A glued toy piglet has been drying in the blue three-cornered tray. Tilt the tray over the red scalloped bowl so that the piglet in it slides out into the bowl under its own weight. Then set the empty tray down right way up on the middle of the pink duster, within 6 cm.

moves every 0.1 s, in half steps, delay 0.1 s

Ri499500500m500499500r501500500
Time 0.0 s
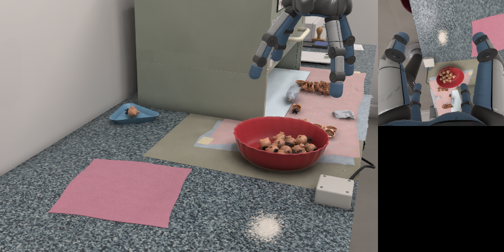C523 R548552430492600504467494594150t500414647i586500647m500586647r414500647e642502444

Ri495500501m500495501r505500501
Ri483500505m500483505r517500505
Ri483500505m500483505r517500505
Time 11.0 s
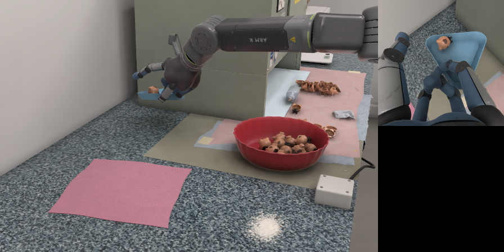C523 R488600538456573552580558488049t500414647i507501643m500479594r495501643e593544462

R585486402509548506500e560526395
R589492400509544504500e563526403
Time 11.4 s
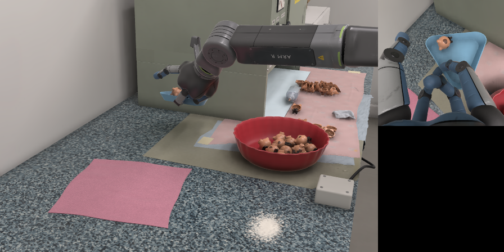C523 R501598524467569565573562471049t500414647i507501643m500479594r495501643e602547445

R591498397509530502500e573518423
R591500399506526501500e574506431
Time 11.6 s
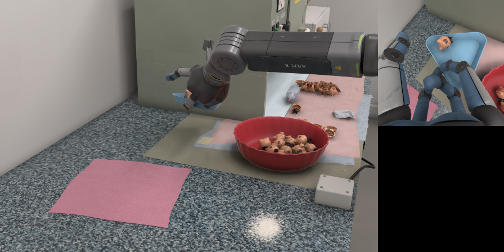C523 R508597516473567569569563466049t500414647i507501643m500479594r495501643e608549438

R590500404506520499500e578502436
R581502411504514499500e573502445
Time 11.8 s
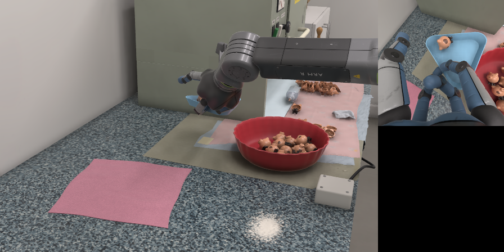C523 R515597508477565572567564463049t500414647i507501643m500479594r495501643e613550432

R571500423504510499500
R556502439
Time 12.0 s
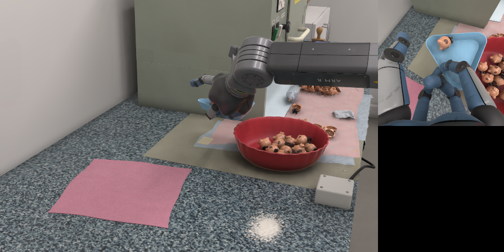C523 R521597501480565574565565461049t500414647i507501643m500479594r495501643e619550428

R542500453
R527500470
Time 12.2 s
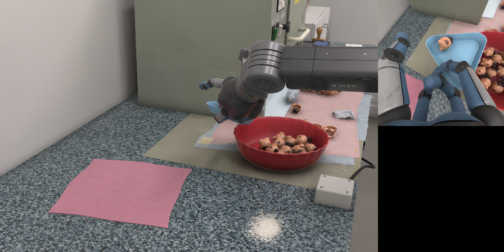C523 R526597497481564575565565461049t500414647i507501643m500479594r495501643e625550424

hold
hold
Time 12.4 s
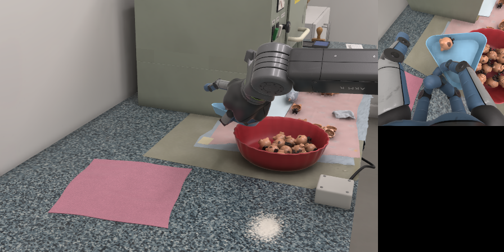C523 R528597494481564575565565460049t500414647i507501643m500479594r495501643e627551423

hold
hold
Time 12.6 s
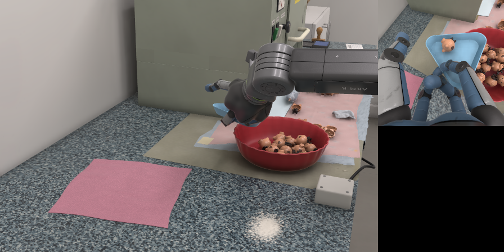C523 R528597494481564575565565460049t500414647i507501643m500479594r495501643e628551422

R500496502496502503500
R500492502493502505500
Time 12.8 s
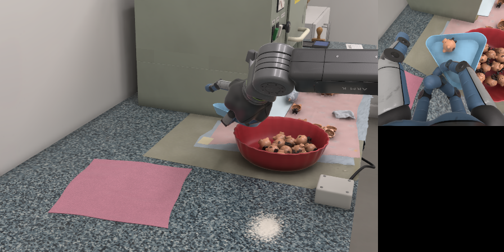C523 R528597494481564575565565460049t500414647i507501643m500479594r495501643e628551422

R501484506488502510500
R500478508485502515500
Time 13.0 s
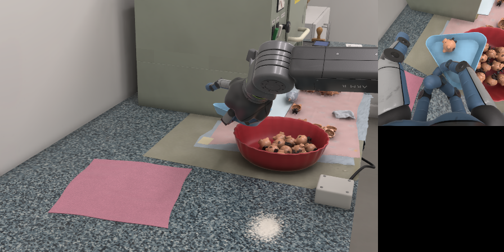C523 R529597494481565573563565458049t500414647i507501643m500479594r495501643e628550422

R498476513479504518500
R499478516477506521500
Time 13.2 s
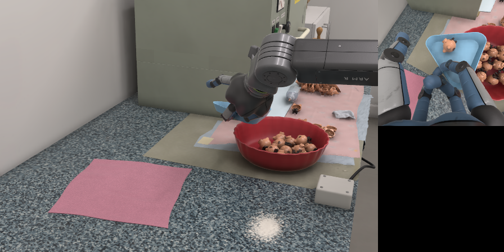C523 R528595494479567571560566455049t500414647i507501643m500479594r495501643e629548422

R497480519478506523500
R498484523478506523500
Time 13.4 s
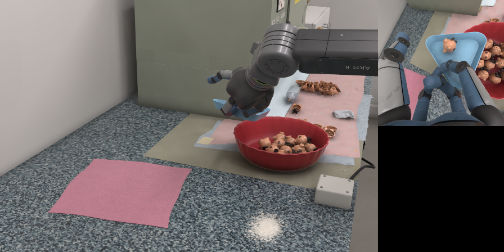C523 R528593496476571567556566450049t500414647i507501643m500479594r495501643e629544423

R499488525478506523500e507452513
R501492524476506523500
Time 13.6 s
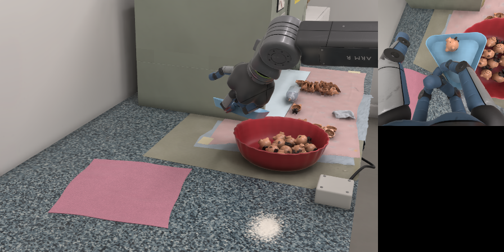C523 R528592497473573563551566446049t500414647i507501643m500479594r495501643e630542423

R504496524476504523500
R508498523476502525500
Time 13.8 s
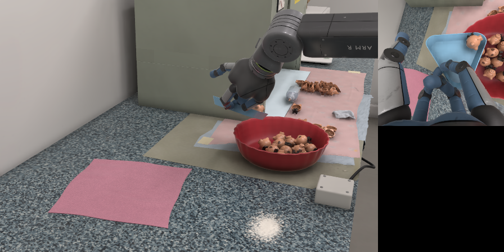C523 R528592499469575559546566440049t500414647i507501643m500479594r495501643e630538425

R512500522474498525500
R518502521473494528500
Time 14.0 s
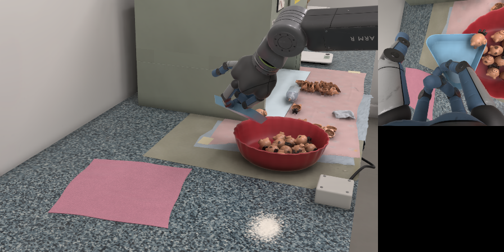C523 R528591501464576554542565436049t500414647i507501643m500479594r495500643e631533426

R524502522469490528500
R528502521469488530500
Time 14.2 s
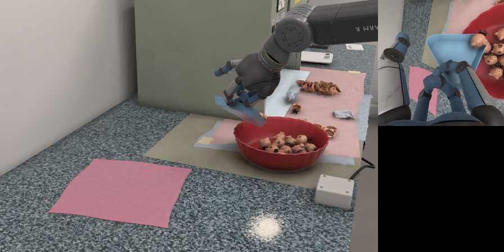C523 R529592502458577547538562432049t500414647i507501643m500479594r495500643e633528427

R533500522467486529500
R535500522468486526500e537356621
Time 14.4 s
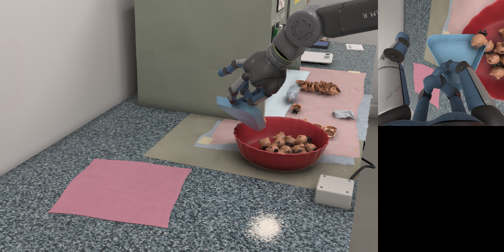C523 R531592503450577539535559428049t500414647i507501643m500479594r495500643e636519431

R533496522470486524500e533362644
R530494521473486521500e533380655
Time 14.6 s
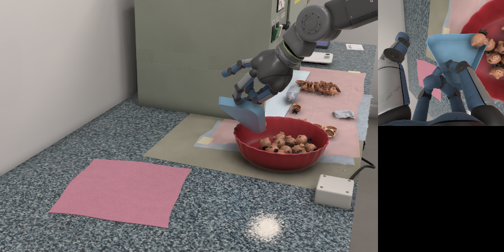C523 R533592505443577530534555424049t500414647i507501643m500479594r495500643e639507440

R526490521475488519500e533396665
R529488523475486517500e532420649
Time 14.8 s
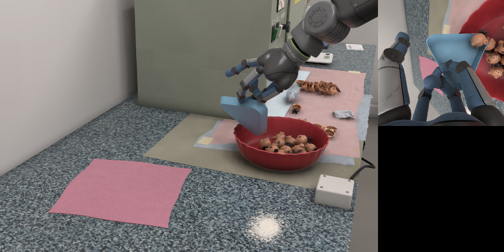C523 R535591506437575522534552421049t500414647i507501643m500479594r495500643e642497452

R532484529471484518500e528446617
R533482534465482521500e518468584
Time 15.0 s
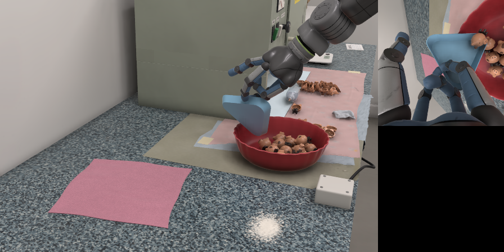C523 R538590507434573515534548419049t500414647i507501643m500479594r495500643e644490464

R530480539462482524500e504482564
R529480543460484526500e488490553
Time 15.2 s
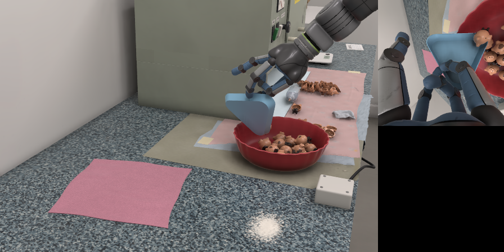C523 R540589510430571505536542416049t500414647i507501643m500479594r495500643e646487472

R527482546460486526500e472498544
R527488546460490524500
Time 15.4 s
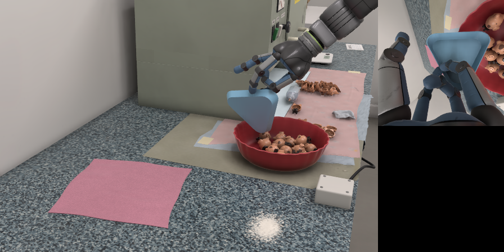C523 R542587513425566494537535414049t500414647i507501643m500479594r495500643e646486476

R525492546461492522500
R522496543465494519500
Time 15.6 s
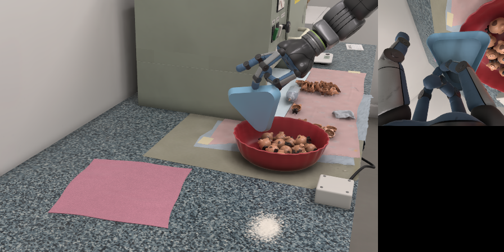C523 R544586516421560486537528412049t500414647i507501643m500479594r495500643e643486479

R519498535472496513500
R512498522479498510500
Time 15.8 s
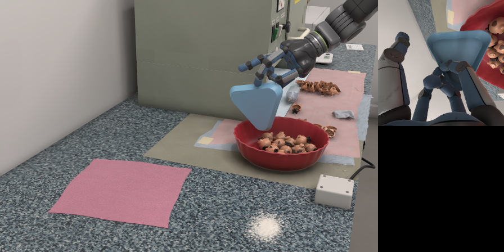C523 R546586519418554479537522410049t500414647i507501643m500479594r495500643e638487480

hold
R503500506
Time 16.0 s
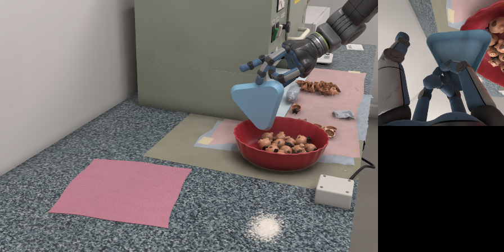C523 R547586521417551476537518409049t500414647i507501643m500479594r495500643e634488482

hold
hold
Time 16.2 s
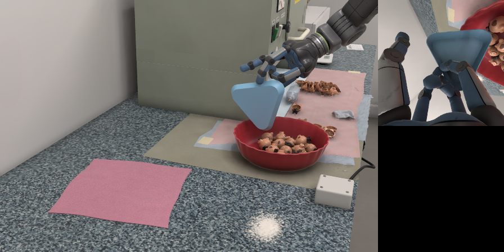C523 R547586521417550475537517409049t500414647i507501643m500479594r495500643e633489482

hold
R495494493508496500500
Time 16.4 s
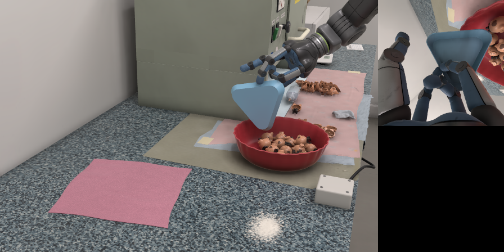C523 R547586521417550475537516409049t500414647i507501643m500479594r495500643e633489482

R489488484518490501500
R478480468533482504500
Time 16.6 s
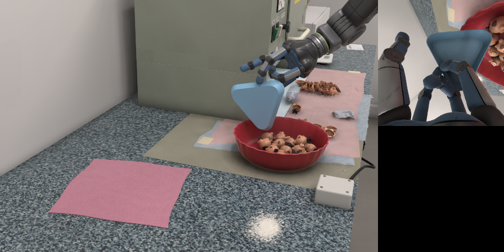C523 R547585521417550475538518409049t500414647i507501643m500479594r495500643e633489482

R465474456545476504500e546484485
R452474440556470506500e545488477
